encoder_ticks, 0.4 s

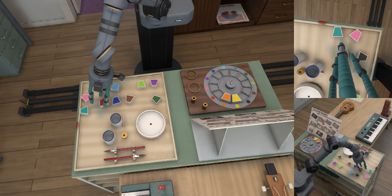R joints 8 28 37 99 -30 34 12, 561 -346 53, 11 -31 -94, -66 -74 16, 54. Torso joints 689. Base. Camera 1062 -107 880, -50 -1 -87, 10 99 -7
2143,2369,2469,3171,1703,2439,2190,54,689,0,0,2048

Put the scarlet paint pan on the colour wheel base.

2136,2380,2498,3173,1695,2406,2216,54,689,0,0,2048
